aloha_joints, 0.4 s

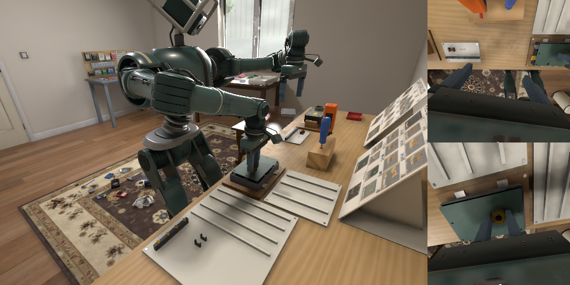R joints 93 24 -109 107 -91 72 -98, 394 -54 56, -1 0 -100, 1 -100 0, 30. L joints 89 55 -68 113 -81 110 -132, 401 237 246, -1 0 -100, -22 -98 0, 110. Torso joints 379. Base. Camera 699 -649 454, -57 71 -42, 79 61 -3
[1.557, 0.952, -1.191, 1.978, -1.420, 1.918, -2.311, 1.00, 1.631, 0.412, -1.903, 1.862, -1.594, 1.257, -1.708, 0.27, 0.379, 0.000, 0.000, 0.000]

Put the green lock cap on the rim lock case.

[1.557, 0.952, -1.191, 1.978, -1.420, 1.918, -2.310, 1.00, 1.617, 0.413, -1.909, 1.857, -1.605, 1.244, -1.708, 0.00, 0.379, 0.000, 0.000, 0.000]
